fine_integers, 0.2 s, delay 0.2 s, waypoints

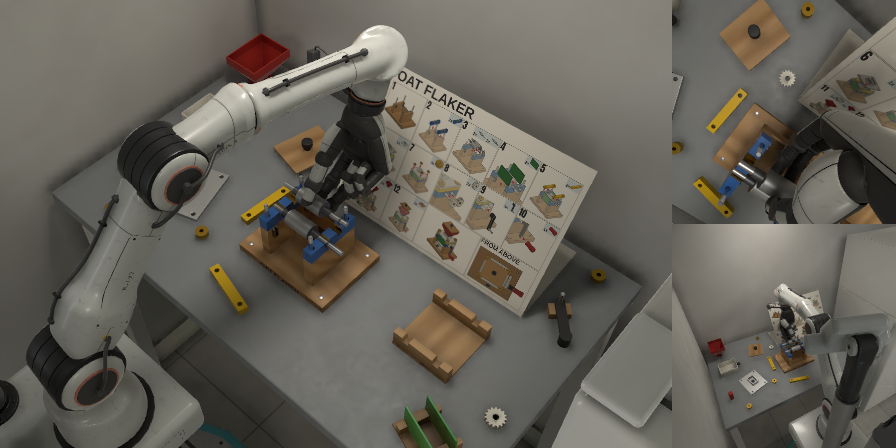R 550 -45 993, -84 0 -55, 55 -1 -84, 25, tips 21 43 176, 34 89 179, 9 90 177, -15 61 79, -31 59 72. Base. Camera -110 -724 2101, 45 43 -78, 67 -74 -2
54970,-4476,99317,-16249,-16184,8838,2540,2122,4297,17645,3396,8927,17854,948,9006,17737,-1474,6055,7921,-3113,5916,7236,0,0,0

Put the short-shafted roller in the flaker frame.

54970,-4476,98917,-16319,-16200,8765,1121,2623,7197,16645,3099,7121,17253,748,7606,17137,-1474,6155,7921,-3038,5905,7244,5,63,2
